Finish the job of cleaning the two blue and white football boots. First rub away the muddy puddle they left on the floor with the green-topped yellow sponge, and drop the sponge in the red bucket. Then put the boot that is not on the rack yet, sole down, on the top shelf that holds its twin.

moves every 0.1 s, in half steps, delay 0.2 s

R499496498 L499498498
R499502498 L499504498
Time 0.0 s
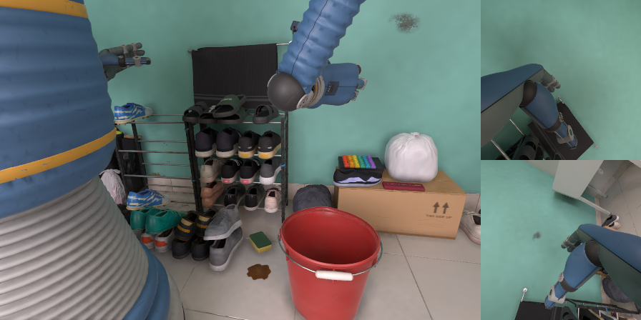C521 R560516462500488599597522503154t526483696i537667699m507668700r478668694e560430363 L403499539591486538540528413154t526517696i537333699m507332700r478331694e277458504

R499514498e500522500 L499516498e503520500
R499532498e500540500 L497534500e503538500
R499546498e500554500 L497548500e503552500
R497548500e500556497 L497550500e506554501
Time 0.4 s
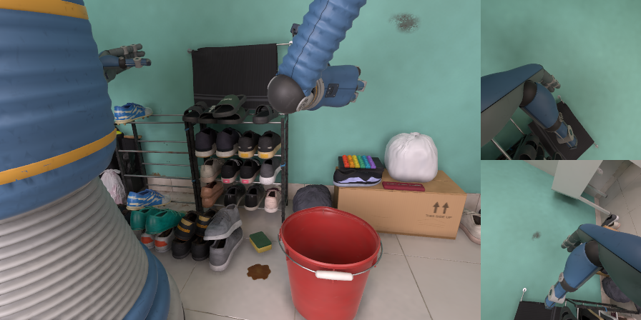C521 R560520462500488599597522503154t526483696i537667699m507668700r478668694e560433363 L403502539592487538540528413154t526517696i537333699m507332700r478331694e277461504

R499538498e500548503 L499540498e503548500
R498524497e499530506 L498526497e501534502
hold
hold
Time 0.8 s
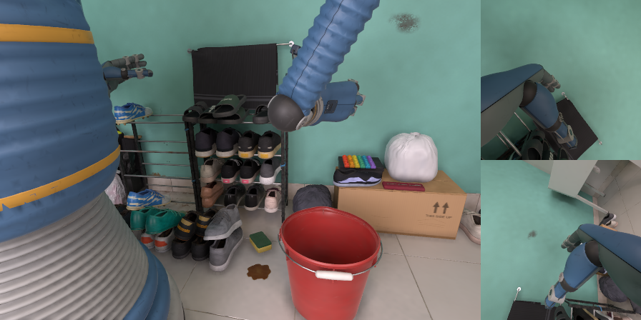C521 R560529461500488599597522503154t526483696i537667699m507668700r478668694e560442363 L403511539591486538540528413154t526517696i537333699m507332700r478331694e277470504

hold
hold
hold
hold
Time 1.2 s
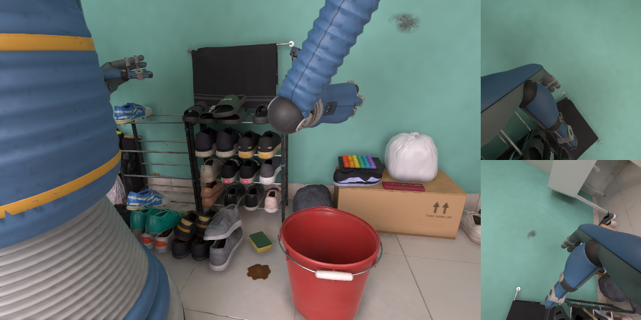C521 R560529462500488599597522503154t526483696i537667699m507668700r478668694e560442363 L403511539591486538540528413154t526517696i537333699m507332700r478331694e277470505

R493506500495498496500t500508502i500492501m500492500r500492500
R487518502490498493500t500511502i500489501m500488500r500488500
R476536508480496487500i500488501m500488500r500488500
R470550510474496482500t500512500i500489500m500488500r500488500
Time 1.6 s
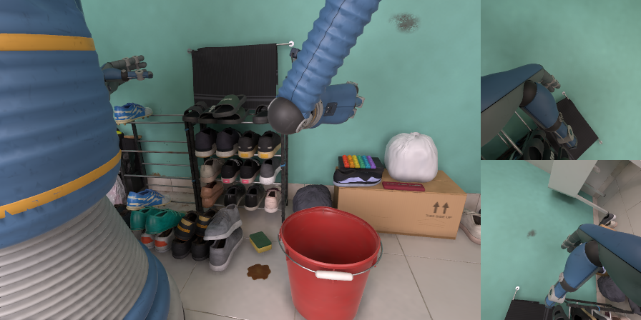C521 R559531462499491600598520503144t527490698i537659700m507661700r478661694e560443364 L403511539591486538540528413154t526517696i537333699m507332700r478331694e277470505

R462560513467494480500t500510500i500488500m500488500r500488500e498512561
R458564514463494478500t500509500i500489500m500488500r500488500
R455566516463494478500t500510500i500490500m500488500r500489500
R456568518463494478500t500509500i500496500m500495500r500495500
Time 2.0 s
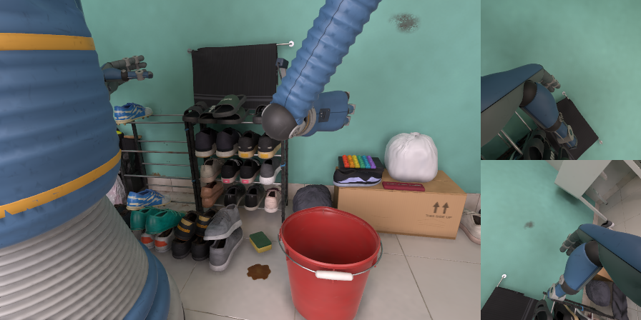C521 R553543464497510599600508503117t527502698i537644700m507645700r478646694e560446372 L403511539591486538540528413154t526517696i537333699m507332700r478331694e277470504

R458566517463492478500i500496500m500496500r500496500
R457566520463492478500t500502500i500497500m500498500
R456566518463492478500i500498500
R456566521463492478500t500503500i500498500
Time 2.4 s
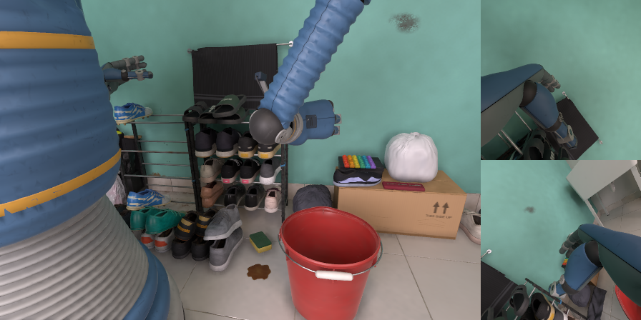C521 R545558467497534594600494506102t527511698i537638700m507639700r478639694e557449388 L403511539591486538541528413154t526517696i537333699m507332700r478331694e277470505

R457566520463494478500t500511500i500495500m500497500
R456566521463494478500t500499500i500499500m500499500
R454568519463494478500t500498500i500502500m500501500
R453568520462492479500
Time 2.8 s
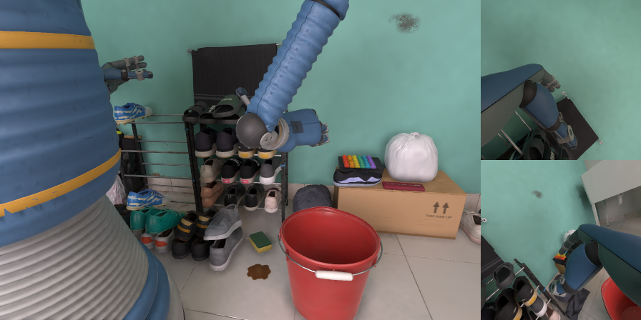C521 R537572471500555584597481512092t527517699i537634700m507636700r478639694e552454405 L403511539591486538541528413154t526517696i537333699m507332700r478331694e277470505

R454570522463492480500
R455572524463494480500
R455582524461494482500
R455588526460492483500
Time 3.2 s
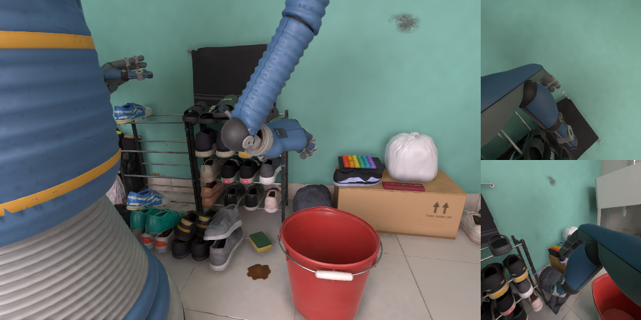C521 R529587474506572569593472522099t527512699i537637700m507638700r478639694e543460422 L403511539591486538541528413154t526517696i537333699m507332700r478331694e277470505

R457596530459492486500
R458600531460492490500
R464604532462494493500
R467606532462494496500
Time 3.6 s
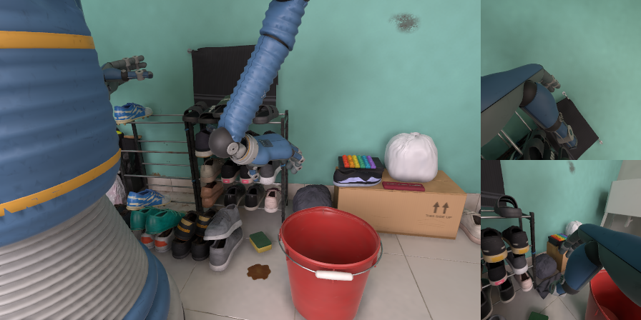C521 R521607479511586549589470534099t527512699i537638700m507638700r478639694e531468436 L403511539591486538541528413154t526517696i537333699m507332700r478331694e277470505

R471608532463496500500
R475606534465496504500
R481608532468496507500e450544527
R484608535469496508500e453550520
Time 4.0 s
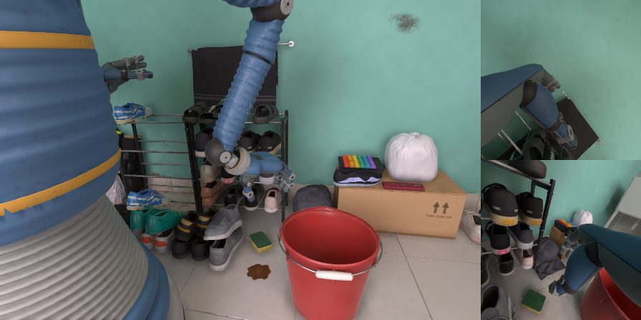C521 R516630484510595528588478543099t527512699i537638700m507638700r478639694e519476446 L403511539591487538541528413154t526517696i537333699m507332700r478331694e277470505

R487608532470498510500
R488606534474500512500
R491604532474500512500
R493598530477498512500
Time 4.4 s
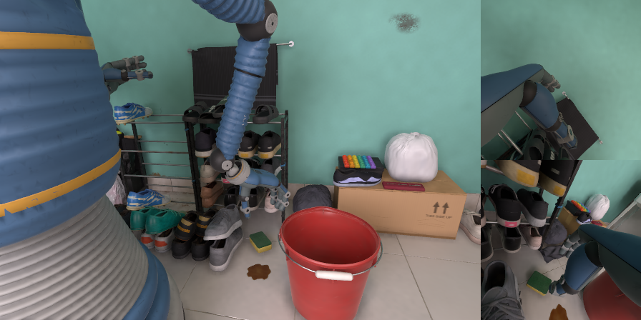C521 R513652489503600509588494546100t527512699i537638700m507638700r478639694e510486449 L403511539591487538541528413154t526517696i537333699m507332700r478331694e277470505

R494576525483498508500
R496550518490498503500
R499522508
R502504503500500497500
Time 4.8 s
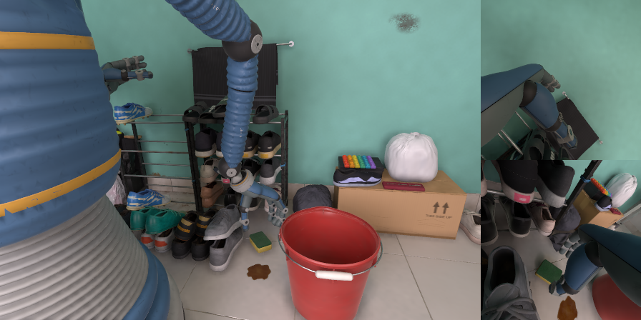C521 R510669493494600494588508547100t527512699i537638700m507638700r478639694e500496450 L403511539591487538540528413154t526517696i537333699m507332700r478331694e277470505

hold
R502496499
hold
hold
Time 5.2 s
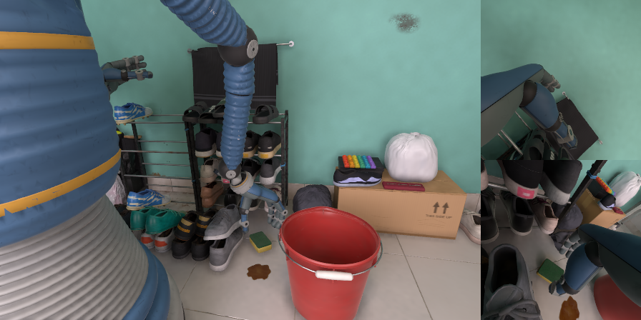C521 R510670493495600494588507547100t527512699i537638700m507638700r478639694e499498450 L403511539591486538540528413154t526517696i537333699m507332700r478331694e277470505

hold
R502494499
R502492499
hold
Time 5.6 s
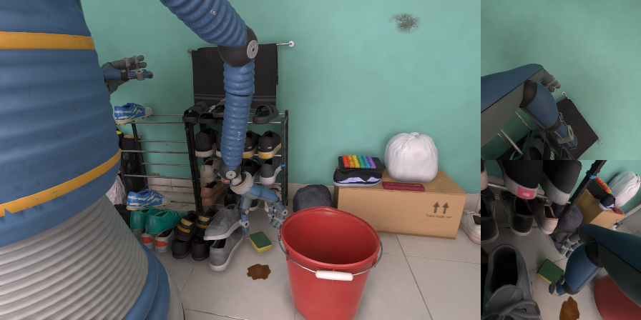C521 R511670493495600494588507547100t527512699i537638700m507638700r478639694e499498450 L403511539591486538540528413154t526517696i537333699m507332700r478331694e277470505

hold
hold
R500512497
R498528494
